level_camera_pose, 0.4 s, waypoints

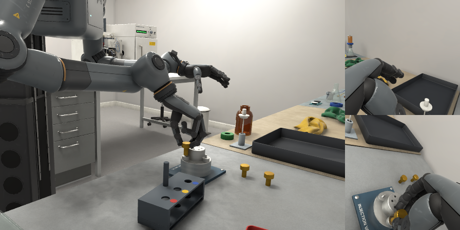R 47 241 773, -1 100 -1, 100 0 -7, 15, tips 18 32 123, 25 62 124, 6 64 124, -13 40 61. L 163 122 1130, 45 64 -63, -89 32 -32, 96, tips 17 13 122, 29 -106 123, 6 -107 125, -18 -107 121. Base. Camera 337, 1 21 98, 100 -4 0
R512560443499600499600500493015t500500500i500500500m500500500r500500500 L541530532545564437411532468096t500500500i500500500m500500500r500500500 B500500500

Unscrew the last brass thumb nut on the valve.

R512560443499600500571500570000t500513496i500494499m500493498r500501496
